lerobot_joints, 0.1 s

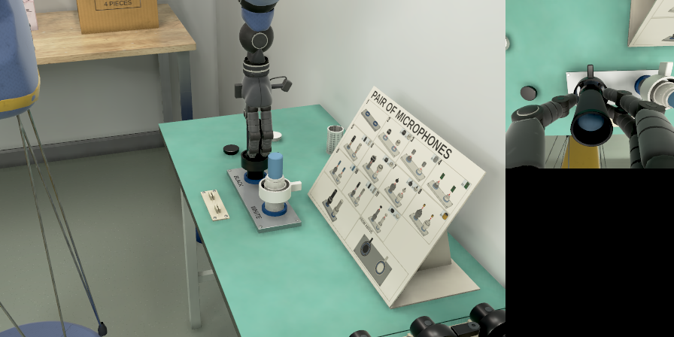R joints 105 33 -129 118 -57 -2 -90, 639 -170 910, -1 0 -100, -18 -98 0, 43, tips 0 -33 177, 15 32 178, -15 32 179. Torso joints 797. Base. Camera 137 -1417 1576, 32 82 -48, 93 -37 0
{"j1.pos": 105.0, "j2.pos": 32.6, "j3.pos": -129.3, "j4.pos": 117.5, "j5.pos": -56.8, "j6.pos": -2.1, "j7.pos": -90.0, "grip.pos": 28, "thumb_x.pos": 0.0, "thumb_y.pos": -33.3, "thumb_z.pos": 176.7, "index_x.pos": 15.2, "index_y.pos": 32.2, "index_z.pos": 178.3, "middle_x.pos": -15.2, "middle_y.pos": 32.1, "middle_z.pos": 178.7, "t1.pos": 797.1, "forward.pos": 0.0, "left.pos": 0.0, "turn_left.pos": 0.0}

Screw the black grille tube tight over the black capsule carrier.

{"j1.pos": 106.2, "j2.pos": 31.7, "j3.pos": -131.2, "j4.pos": 117.8, "j5.pos": -55.2, "j6.pos": -1.9, "j7.pos": -113.3, "grip.pos": 28, "thumb_x.pos": 0.0, "thumb_y.pos": -33.0, "thumb_z.pos": 176.6, "index_x.pos": 15.2, "index_y.pos": 32.7, "index_z.pos": 178.2, "middle_x.pos": -15.2, "middle_y.pos": 32.2, "middle_z.pos": 178.6, "t1.pos": 796.8, "forward.pos": 0.0, "left.pos": 0.0, "turn_left.pos": 0.0}
